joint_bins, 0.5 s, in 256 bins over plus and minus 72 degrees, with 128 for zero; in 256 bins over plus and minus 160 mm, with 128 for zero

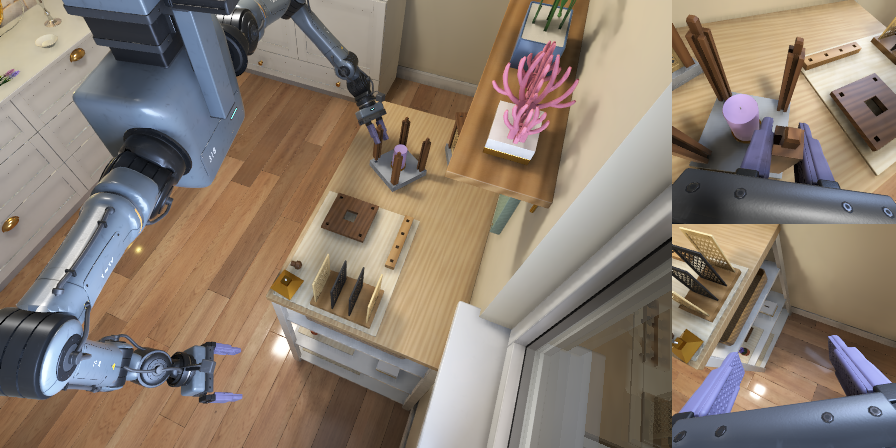R joints -31 116 -70 128 50 -2 -112, 212 -456 1062, 58 24 -77, 37 -93 -1, 94. L joints 6 79 -54 87 -6 27 -131, 413 455 965, 53 -55 -65, -72 -69 0, 26. Torso joints 699. Base. Camera 507 -608 2045, -13 52 -84, 97 23 -2

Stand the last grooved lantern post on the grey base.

128 128 128 128 128 128 128 255 128 125 127 125 129 129 126 0 128 128 128 128
